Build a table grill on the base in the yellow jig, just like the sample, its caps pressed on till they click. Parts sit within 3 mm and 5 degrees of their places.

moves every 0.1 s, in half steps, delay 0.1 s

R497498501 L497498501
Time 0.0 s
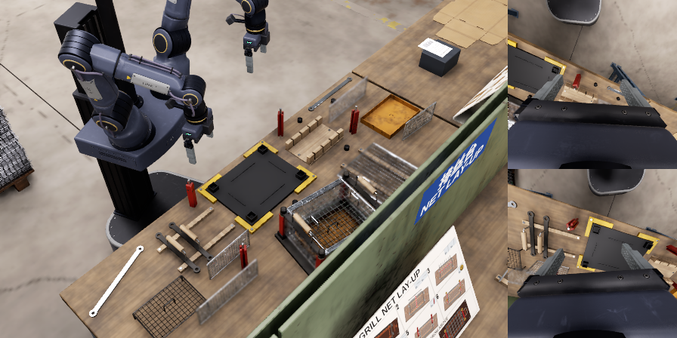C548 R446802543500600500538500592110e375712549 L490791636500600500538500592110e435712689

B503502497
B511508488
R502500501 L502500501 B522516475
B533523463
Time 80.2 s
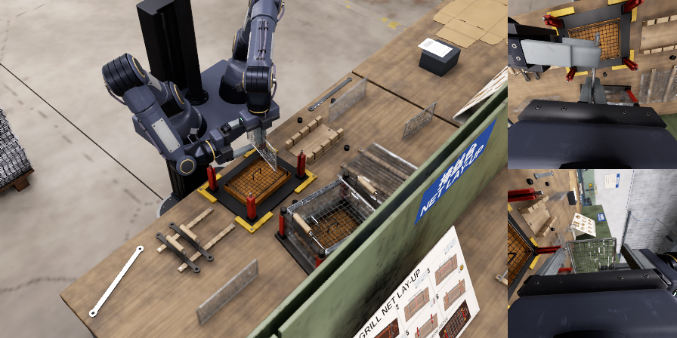C548 R485794552586501550500400500110e403724539 L492792540500600500586500551004e498720617

R455500467498504504500
R454502455494510510500
R459502448491514516460
R469504444490518520460
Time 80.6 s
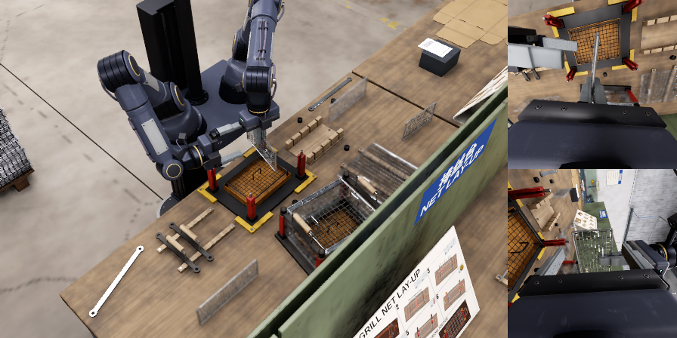C548 R475795543589506546505400503110e398721544 L492792540500600500586500551004e498720617

R479506441488522525460
R485506442489524528500
R487506443490524529460
R486506445492524529460
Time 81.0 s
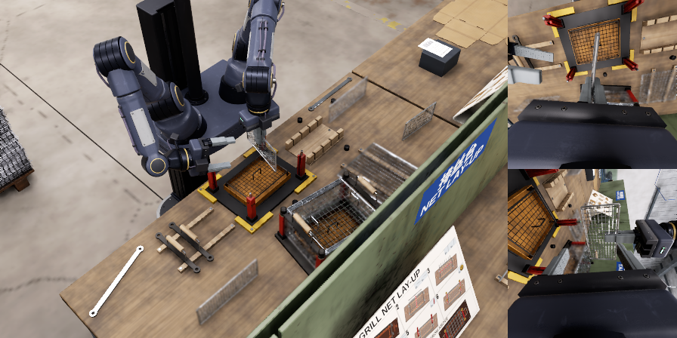C548 R470796530592526530525404508077e396716553 L492792540500600500586500551004e498720617

R485506442492524529460 L499498502
R485506442492524529500
R485506442495524528500
R486506445497524529500
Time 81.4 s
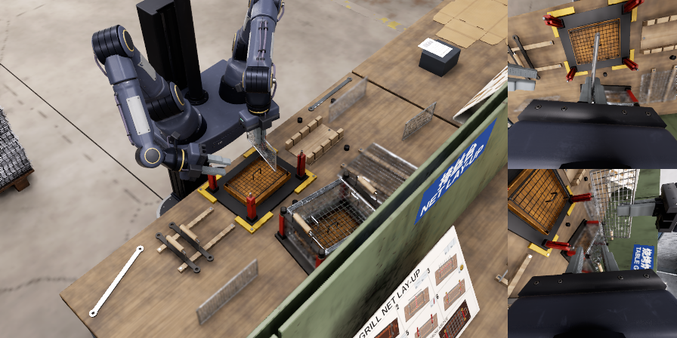C548 R467798517587547512546412507030e395714560 L492792540500600500586500551004e498720617

R485506442499526530500
R488508445499524530500
R488510445500524530500
R490512444503524529500
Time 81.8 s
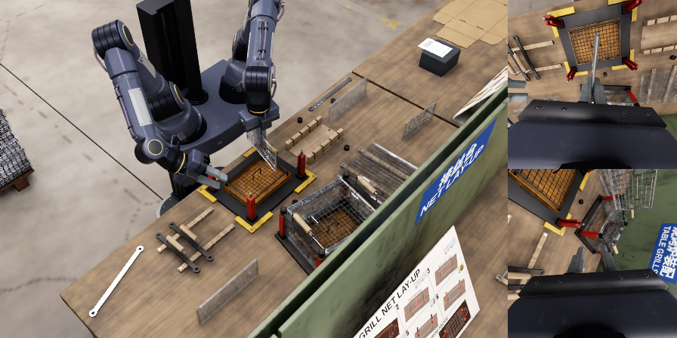C548 R464800504576565497565424497030e395713562 L492792540500600500586500551004e498720617

R491512442503526529500
R495512444503526529500
R497514445506526528500
R497518445508526527500
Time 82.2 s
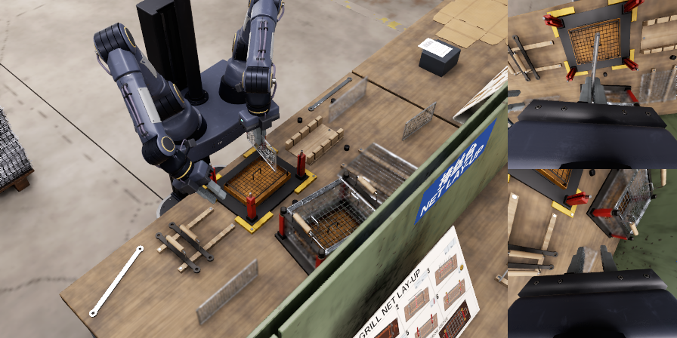C548 R463803491558580487578441482030e398714556 L492792540500600500586500551004e498720617

R499518445508526527500
R501520444508526527500
R505520446511526526500 L495496502
R507522447513526527500 L487492499500498500500
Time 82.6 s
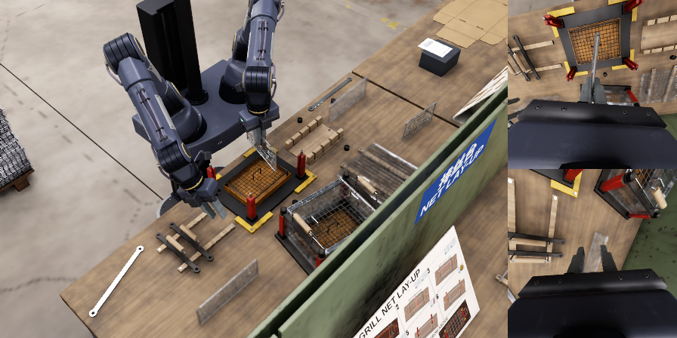C548 R463808478538591484583459463030e408718547 L492792540500600500586500551004e498720617

R507522447514526525500 L466496493500492500500
R507522447514526525500 L440506482500486500500
R507524447514524523500 L419520475500482500500
R509528447517524522500 L408534471499478502500
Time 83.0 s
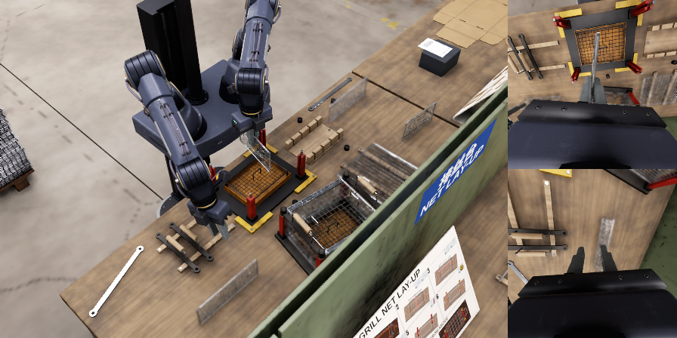C548 R464813466517598489580480444030e423726535 L483792536500600500582500558004e492722612

R506534453516522519500 L417542475497478501500
R506540464513520516500 L440548482498482499500
R505538476508514512500 L466542493500486500500
R505532489504506506500 L487528499499492502500
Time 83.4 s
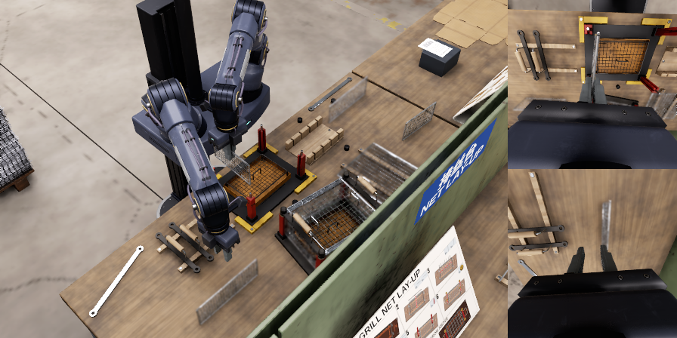C548 R466821456502600499572498430030e435740525 L467802531500600500572500569004e484727606

R502520496 L497514503499496502500
R500506500
R501500503500500500500
L501498503
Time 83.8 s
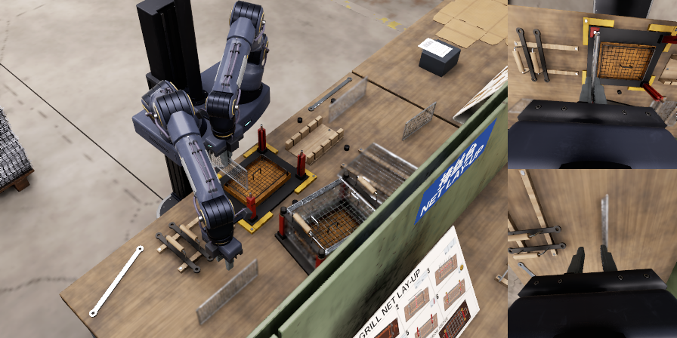C548 R466825455500600500571500429030e436742523 L466805531499600500570501571004e484727605

hold
hold
R498496504
hold
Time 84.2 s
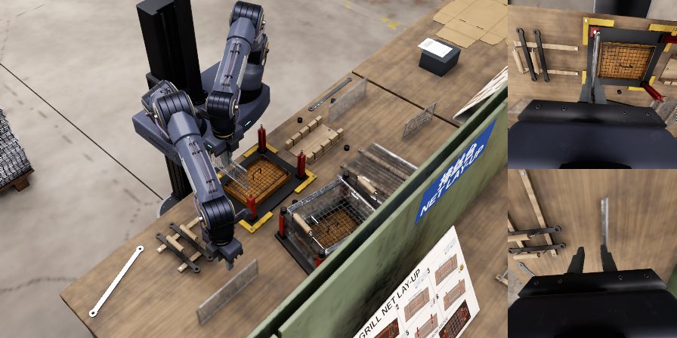C548 R466825455500600500571500429030e436742523 L466805531499600500570501571004e484727605

hold
hold
L501502503
L499506502499498497500
L499516502
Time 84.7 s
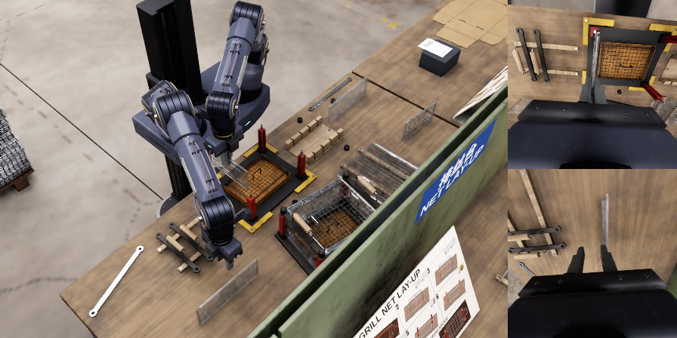C548 R466825455500600500571500429030e436742523 L466806531500600500570500571004e484727605

L498524504
L500528504
L501524503
L499524502
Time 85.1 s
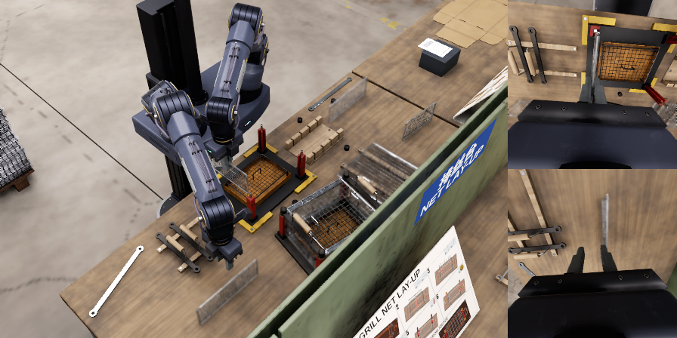C548 R466825455500600500571500429030e436742523 L466812531501600500570500572004e483729604

L498524504
L500522504
L501516503
L501508503
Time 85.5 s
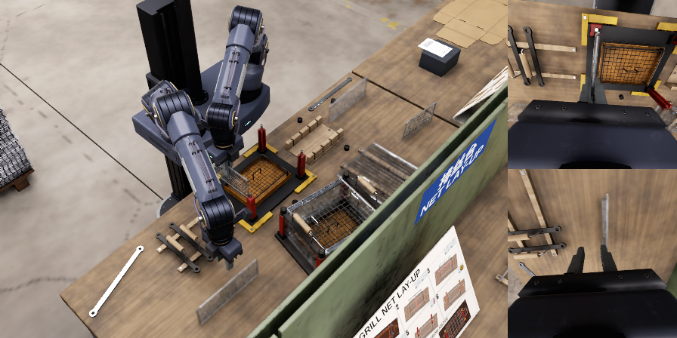C548 R466825455500600500571500429030e436742523 L466817531501600499570500572004e483730602

hold
hold
hold
hold
L498510504
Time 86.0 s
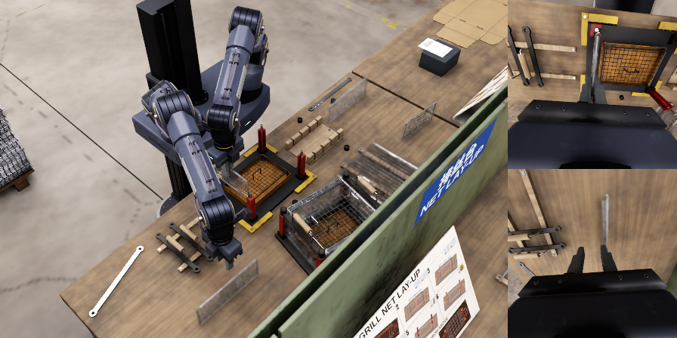C548 R466825455500600500571500429030e436742523 L466817531501600499570500572004e483730602

L499528502
L501548503
L501560503
L498560504
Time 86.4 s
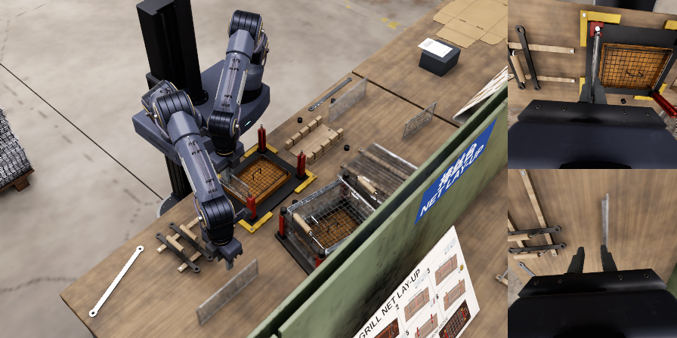C548 R466825455500600500571500429030e436742523 L466827531501600500570500572004e483733599

L498550504
L500534504
L501518503500500500518
hold
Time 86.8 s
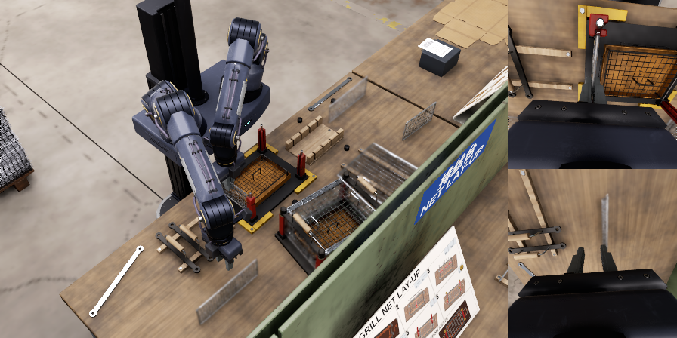C548 R466825455500600500571500429030e436742523 L466835531501600499570500572004e482736597

hold
hold
hold
hold
L498482504500502500500
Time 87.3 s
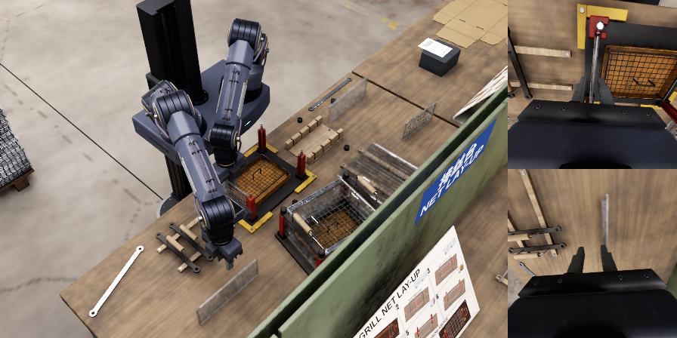C548 R466825455500600500571500429030e436742523 L466835531501600500570500572022e482736596

L500460504500506500500
L504430506500512500500
L508410512500520500500
L518402525500528500500
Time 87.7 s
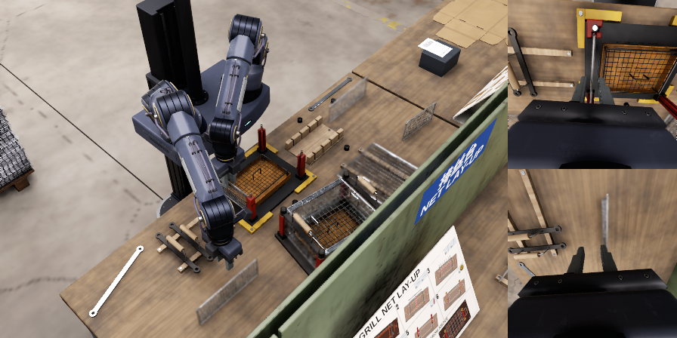C548 R466825455500600500571500429030e436742523 L467825531501600500574500567022e484731602

L530408538500534500508
L546428556500536500500
L559452572500534500500
L568476582500532500500
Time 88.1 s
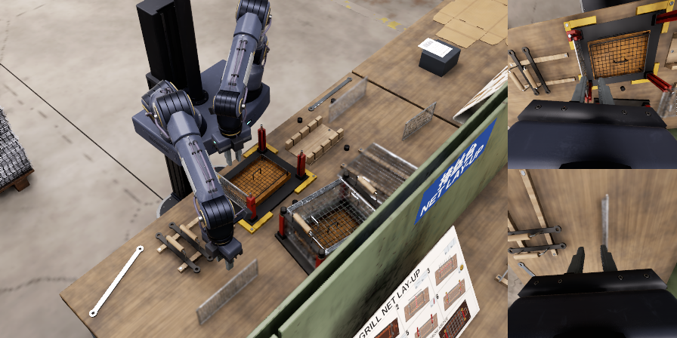C548 R466825455500600500571500429030e436742523 L475807540500600499589500546030e493721615

L569494585502530501500
L574504589503528499500
L572510588500526500500
L571512590500526500500
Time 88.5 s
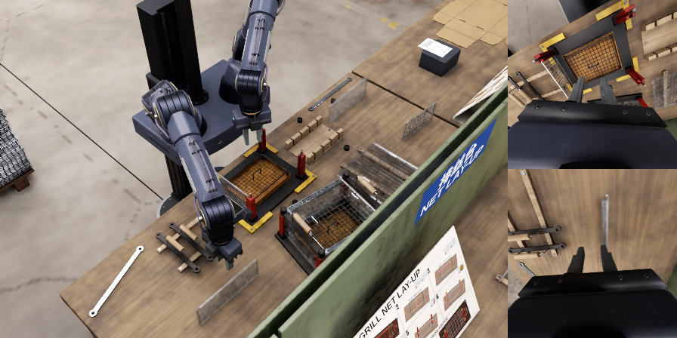C548 R466825455500600501571500429030e436743523 L490806558500600499597500526030e503714631

L575512591501526498500
L572512588503526499500
L574512589502526501500
L574512589500526500500
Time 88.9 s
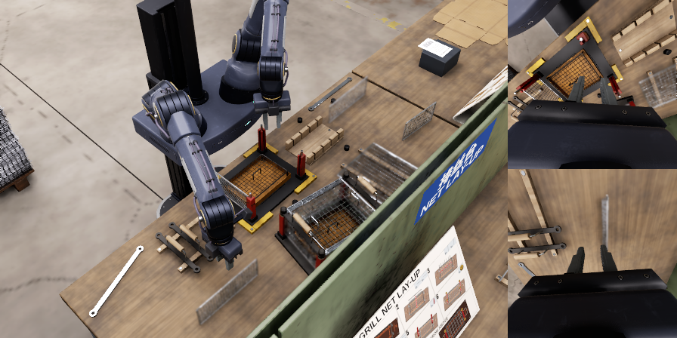C548 R466825455500600500571500429030e436743523 L506809577500600500600500506030e510712648

L572512588500526500500
L572512588501526498500
L572510588501526498500
L574510589500526500500
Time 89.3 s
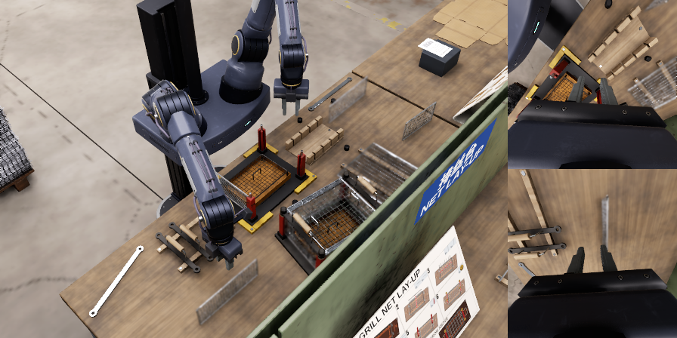C548 R466825455500600500571500429030e436743523 L521812596500600499599500486030e511712664

L573512586500526500500
L573512586503526499500
L572512588503528499500
L570512587501526498500
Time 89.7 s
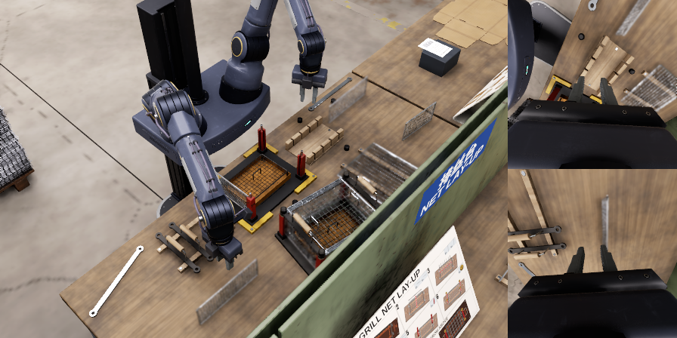C548 R466825455500600500571500429030e436743523 L537815615499600500595501467030e509712674

L570512587501526498500
L571510585501526498500
L573512586500528500500
L574512589500528500500
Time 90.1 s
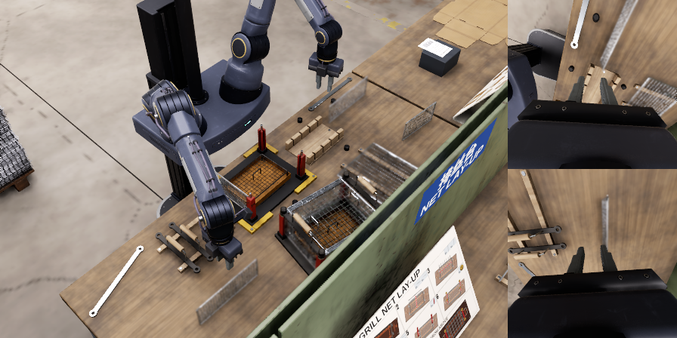C548 R466825455500600500571500429030e436743523 L553818633500600500586500450030e508712677

L571512585501526498500
L565516579501524498500
L556520568501522498500
L537522546501514498500
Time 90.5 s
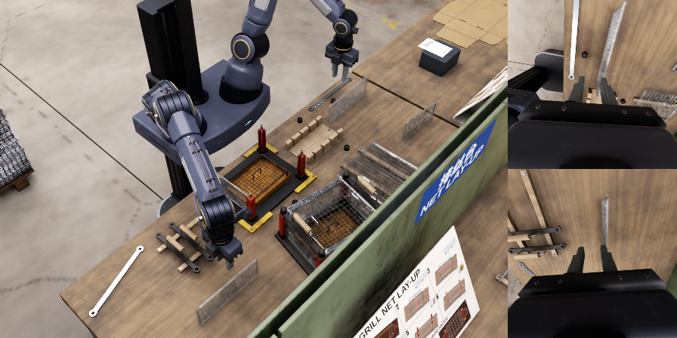C548 R466825455500600500571500429030e436743523 L567821651499600500575500434030e513713676

L519520523501508498500
L507512509
hold
hold
